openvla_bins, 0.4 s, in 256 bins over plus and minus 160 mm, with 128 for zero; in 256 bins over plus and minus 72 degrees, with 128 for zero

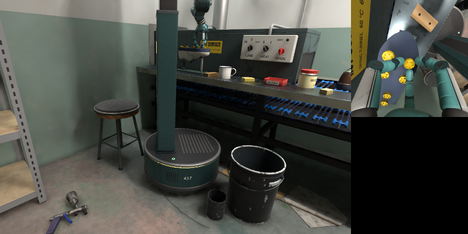R 190 -534 1495, -3 94 35, -77 20 -61, 28, tips 0 -22 151, 19 11 152, -19 11 152. Base. Camera 910, 3 -93 -35

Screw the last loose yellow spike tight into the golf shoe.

128 129 129 130 80 110 38 128 130 128 125 126 127 131 126 128 128 128 128
